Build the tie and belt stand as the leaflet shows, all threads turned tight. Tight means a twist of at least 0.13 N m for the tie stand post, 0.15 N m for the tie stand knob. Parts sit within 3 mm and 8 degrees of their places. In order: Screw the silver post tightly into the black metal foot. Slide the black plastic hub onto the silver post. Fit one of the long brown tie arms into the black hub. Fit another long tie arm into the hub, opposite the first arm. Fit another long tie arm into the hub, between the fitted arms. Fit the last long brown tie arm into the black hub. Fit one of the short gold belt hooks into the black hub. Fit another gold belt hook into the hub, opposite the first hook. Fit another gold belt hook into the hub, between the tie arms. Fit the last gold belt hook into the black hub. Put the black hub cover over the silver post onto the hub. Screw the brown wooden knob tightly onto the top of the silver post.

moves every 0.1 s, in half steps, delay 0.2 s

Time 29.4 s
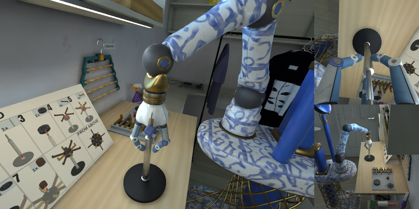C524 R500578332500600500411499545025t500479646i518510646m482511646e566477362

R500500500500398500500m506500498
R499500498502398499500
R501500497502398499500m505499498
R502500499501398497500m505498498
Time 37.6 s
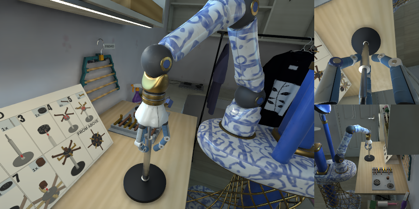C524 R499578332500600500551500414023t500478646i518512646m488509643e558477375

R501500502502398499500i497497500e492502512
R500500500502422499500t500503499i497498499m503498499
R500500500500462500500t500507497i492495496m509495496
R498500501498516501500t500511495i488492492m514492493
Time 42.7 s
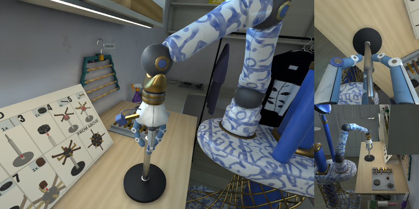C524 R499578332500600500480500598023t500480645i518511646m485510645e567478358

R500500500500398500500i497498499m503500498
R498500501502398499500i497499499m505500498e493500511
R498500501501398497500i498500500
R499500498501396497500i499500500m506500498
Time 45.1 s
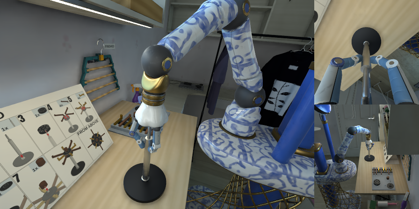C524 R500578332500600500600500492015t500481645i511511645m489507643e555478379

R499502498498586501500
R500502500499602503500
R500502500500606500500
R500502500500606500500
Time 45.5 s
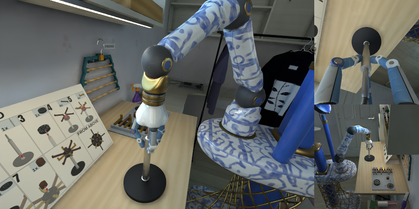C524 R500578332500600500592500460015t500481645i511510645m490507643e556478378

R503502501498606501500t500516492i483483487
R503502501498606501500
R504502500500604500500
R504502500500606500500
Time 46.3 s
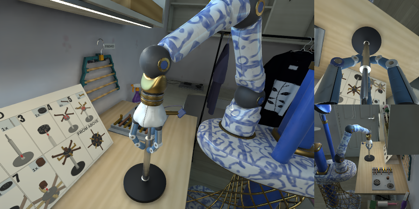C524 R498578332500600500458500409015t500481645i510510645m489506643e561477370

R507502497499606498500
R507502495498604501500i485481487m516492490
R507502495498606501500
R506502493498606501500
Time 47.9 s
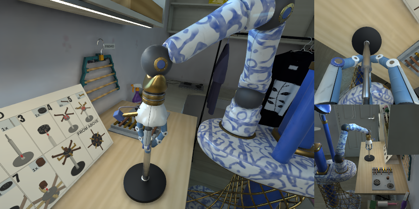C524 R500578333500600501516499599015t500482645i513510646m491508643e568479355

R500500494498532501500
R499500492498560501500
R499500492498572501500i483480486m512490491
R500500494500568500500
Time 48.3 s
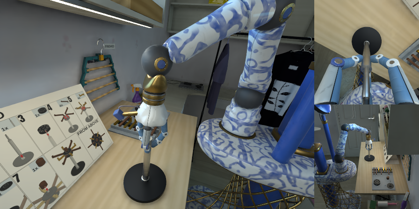C524 R500578333500600500526500597015t500482645i513510646m491508643e569479355

R498500494500542500500
hold
hold
Rt501515492i481481485m511489492
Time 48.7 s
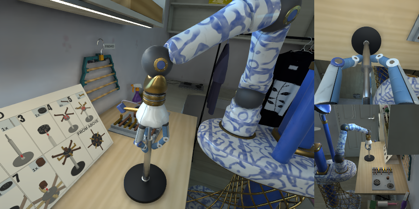C524 R500579332500600500565499576015t500482645i514509646m491509643e570479352

R496498500498508501500
R496498500498538501500
R496498500501564502500
R494498500501548502500
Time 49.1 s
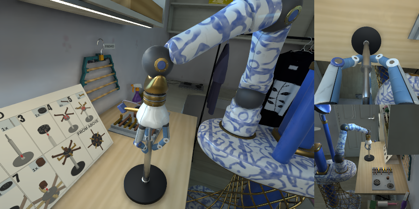C524 R500579332500600500567500574015t500482645i514509645m491508643e570479352

R494498502500520500500t501516492i481483486m510489492
hold
hold
Rt501513494i484488490m507492495
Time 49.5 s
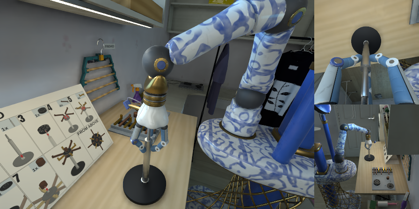C524 R500579331500600500586500551015t500480645i515507645m492507643e571480350

Rt500504498i494496497m502497498
Rt500499500i501500500m499500500
Rt500499500i501500500m499501500
Rt500499500i502501500m499501500
Rm500500499
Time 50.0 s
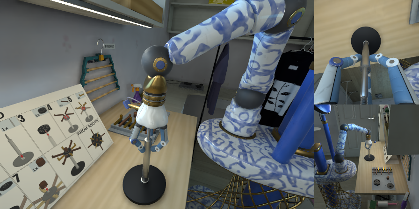C524 R500579331500600500586500550018t500478646i515508646m490508644e571480350

hold
R500498500
R500494500500494500500t500501499m502499499
R500494500500458500500
R500498500500418500500
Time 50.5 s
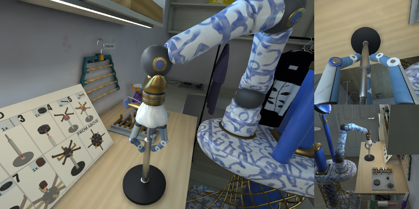C524 R499578332500600500586500550021t500477646i516508646m488509643e571480350

R499500503500402500500
R499500503500400500500t500500501i499500501m493502503
R500500500500400500500t500505502i497499501
R500498500500400500500t500508501m494502503
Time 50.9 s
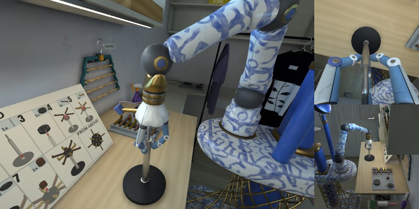C524 R499578332500600500542500591020t500478645i517509646m489508643e570479354

R500498500500400500500t500501499i495497497m502498499
R500500500500408500500t500506495i486491491m513492494e493498511
R500500500500444500500t500513492i479485485m521488488
R504500499500482500500t500514492i480484485m519489488
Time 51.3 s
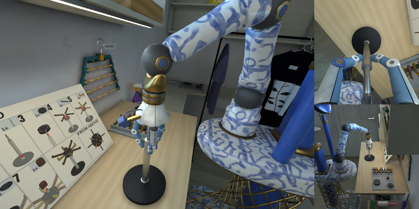C524 R499578332500600500468500595021t500481646i514511647m485509645e567478358

R504500499i482483486m516491490
R503502497500506500500
R503502497500528500500i483482487m515492491
R503502497499552498500
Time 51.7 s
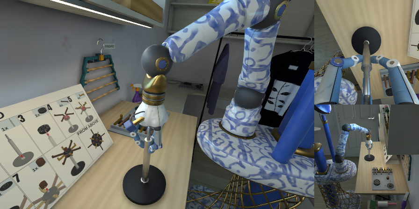C524 R499578332499600500453500588015t500482644i512511645m490506643e567478359

R503502497499564498500m514492491
R501502497500562500500
R499502496500540500500i479485486m510490492
hold
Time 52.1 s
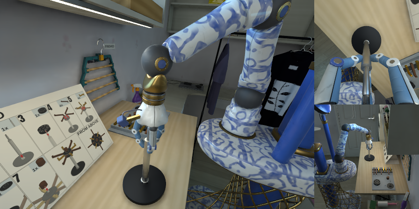C524 R500578332500600500488500599015t500481644i516508646m493507642e568478357

hold
R497502497500516500500t500513494i477487486m508489493
R497502497500524500500
R497502497500518500500m507488493
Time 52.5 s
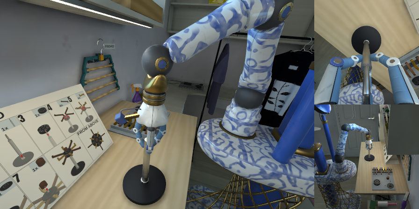C524 R500578332500600500500500600015t500481644i517507646m494507642e568478356

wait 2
Rt500510495i482490490m506490494
Rt500503498i493497497m502497498
Rt500499500i501500500m499500500
Rt500499500i501500500m499500500
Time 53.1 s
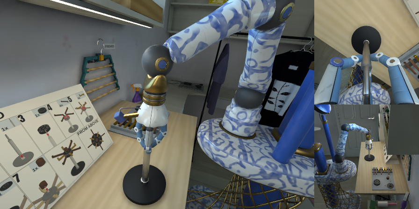C524 R500578332500600500509500600015t500481644i517507646m494507642e568478356

Rt500499500i502500500m499500500
Rt500498500i502500500m499500500
Rt500494501i507504500m493503501
Rt500488501i511507500m482507502
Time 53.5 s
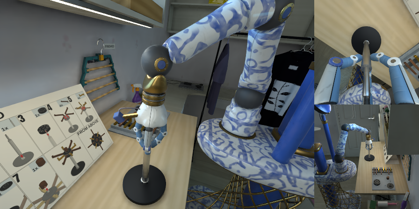C524 R499578332500600500510500599020t500479645i518508646m491509643e568479356

Rt500490501i509507500m481507502
Rt500495501m487505502
Rt500499501
hold
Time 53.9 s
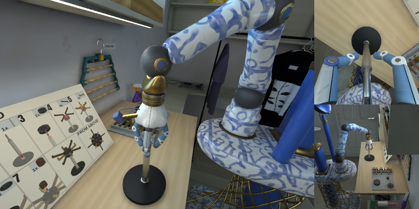C524 R499579332500600500511500599043t500469646i527514646m477515645e568479355

Rm499500501
Rt500499500
hold
Ri500501501
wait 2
R500496500
R500478500
R501460502
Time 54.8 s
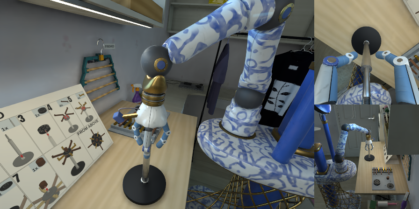C524 R499579332500600500511500599051t500467647i529517647m471517647e568479356

R503446501
R501438502
R497438510500502504500
R493446522497502510500t500497500i502501500m498501500
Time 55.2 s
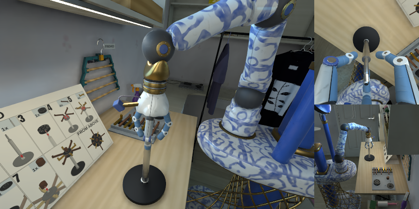C524 R499569332500600500511500599051t500467647i529517647m471517647e570476358

R485476546496502517500t500492500i507504500m493504500
R477508570495504526500t500487500i511507500m488507500
R475538586494506530500t500484500i514508500m485508500
R481554597497504531500t500487500i512507500m488507500
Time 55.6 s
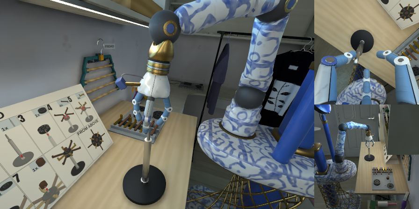C524 R496561339490599498512504599060t500462647i533519647m467519647e575472364

R491560606499504526500
R502556608503502518500
R512552611507502514500
R520548610508502510500
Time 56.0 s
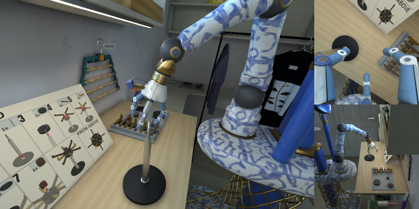C524 R492572361470595496514509599090t500447647i546526647m454526647e580468374

R526544610510502505500
R529542611511502502500
R529540611511502500500
R528538614509500496500
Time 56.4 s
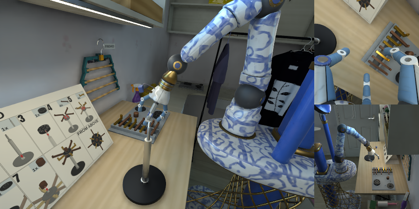C524 R497582386463593502515504599091t500446647i546527647m454527647e579467380

R528536615507500491500
R526532616506502487500
R524526615501502480500
R523524618495504476500
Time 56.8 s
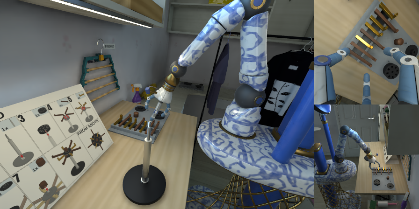C524 R503591412467594508515497599091t500446647i546527647m454527647e574468388

R521522618493504471500
R520520610491504469500
R516522588492504473500
R510526567494502479500
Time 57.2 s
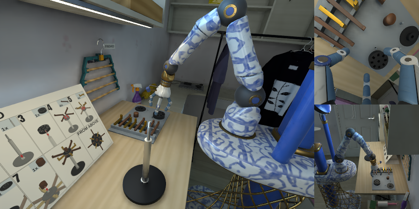C524 R508596438487599504517498599091t500446647i546527647m454527647e562474398

R505532537498502488500
R502536512
R500522500502500499500
hold
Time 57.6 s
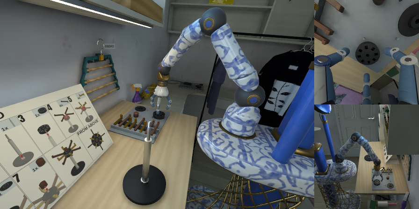C524 R510603450500600500519501598091t500446647i546527647m454527647e551483406

R500500500
hold
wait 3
R503512503t500502500i499499500m501499500
R505524507t500506500i494496500m506496500
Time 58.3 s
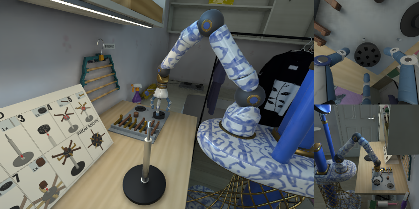C524 R510605450500600500519500598091t500446647i546527647m454527647e549484406

R503528507t500501500i499499500m501499500
R501526504
R502524499
R500520500
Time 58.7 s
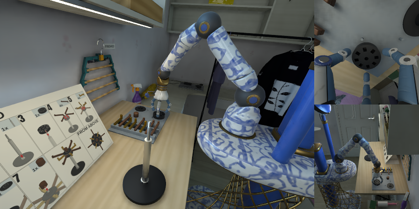C524 R511609451500600500519500598084t500450647i543525647m457525647e547486408

R500512500
hold
hold
Rt500502500i498499500m502499500
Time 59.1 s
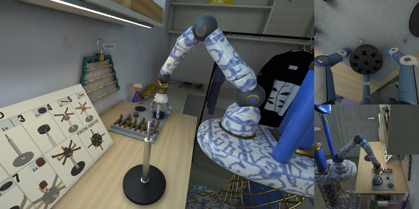C524 R511614451500600500519500598088t500448647i545526647m455526647e545488410

R500500500t500508500i493496500m507496500
Rt500502500i498499500m502499500
Rt500506499i493496499m507496499
Rt500504500i497499500m503498500
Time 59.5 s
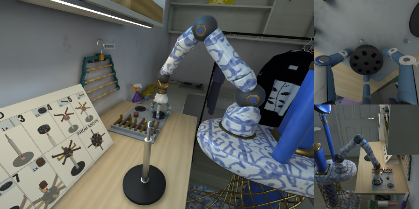C524 R511614451500600500519500598080t500452647i542524647m459524647e545488410

Rt500505500i496498500m504498500
Rt500503500i496497499m504498500
Rt500507499i490494498m510495498
Rt500511498i485491497m515491497
Ri485491497
R500498500t500511498
R500488500m513493497
R500476500
R502468499
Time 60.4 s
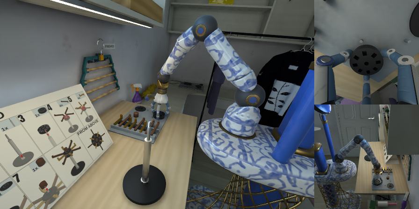C524 R511614451500600500519500598073t500455646i539522647m462521647e545488410

R502464499
R500466500
R500472500
R501484502
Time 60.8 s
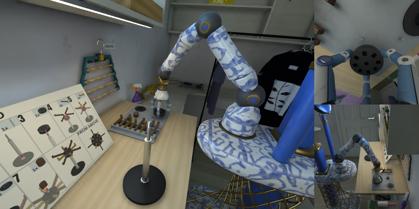C524 R511607451500600500519500598073t500455646i539522647m462522646e548485408

hold
hold
hold
R500482494501498502500
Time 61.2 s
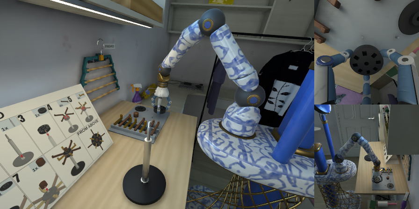C524 R511604451500600500519500598073t500455646i539522647m462522646e550483407

R499466485501496504500
R499460468504490511500
R496460448506482517500
R495456425509476524500
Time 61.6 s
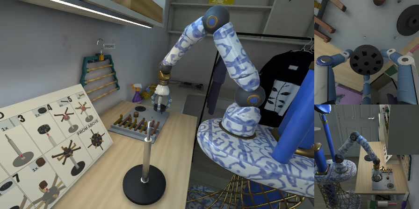C524 R511599449497600501516499599073t500455646i539522647m462522646e553481405

R493452407512470527500
R493450400514468525500
R490450399512468521500
R489448397507466514500
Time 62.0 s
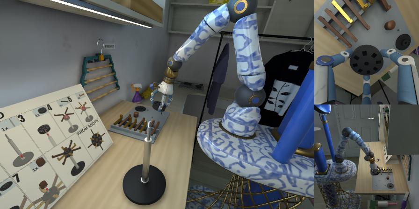C524 R509589431478597508497492600073t500455646i539522647m462522646e569470397

R490448399505466509500
R491448401504466505500
R488446400503466501500
R488446400502468499500
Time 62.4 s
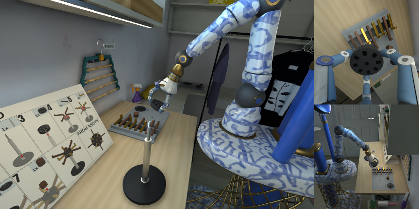C524 R507577408465594506473483595073t500455646i539522647m462522646e587465391

R486446401501468497500
R486446399502466493500
R486446399504466488500
R485446397504466483500
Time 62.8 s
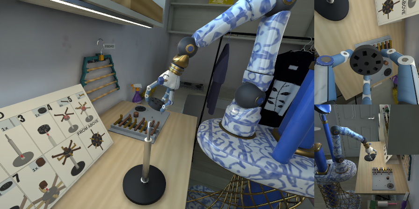C524 R504565385465594500450481584073t500455646i539522647m462522646e596464391

R485446397507466478500
R484450401508468471500
R484454406507470467500
R486468418505474473500
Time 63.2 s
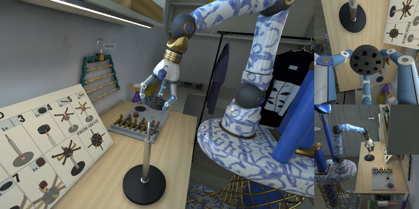C524 R502553363479598498427486567073t500455646i539522647m462522646e591465387

R490484433502480478500i486490497m513492497
R494502451501488487500e461516465
R494518468
R499514485
